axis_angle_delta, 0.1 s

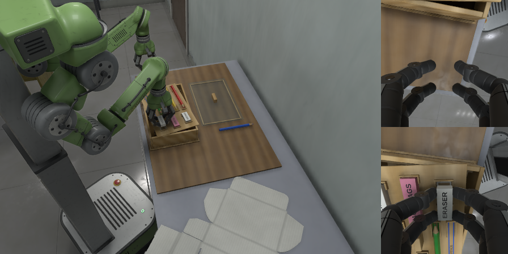R 306 -177 123, 0 0 -100, -93 37 0, 16, tips 19 -15 146, 18 17 147, -18 16 146, -18 -16 146. L 473 127 135, 0 0 -100, -93 37 0, 24, tips 19 20 147, 18 -20 147, -18 -20 147, -18 20 147. Base. Camera -159 -833 964, 46 48 -74, 72 -69 0

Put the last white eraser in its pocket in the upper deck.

right position: 0.1 0.0 -0.4; rotation: -0.45 0.70 0.55 0.9; gripper: 0.2; thumb: 0.0 1.1 -0.4; index: 0.0 -1.6 -0.6; middle: 0.0 -1.3 -0.5; ring: 0.0 1.2 -0.5
left position: 0.0 -0.1 0.0; gripper: 2.4; thumb: 0.0 0.0 0.0; index: 0.0 -0.1 0.0; middle: 0.0 0.0 0.0; ring: 0.0 0.0 0.0
base: 0.0 0.0 0.0
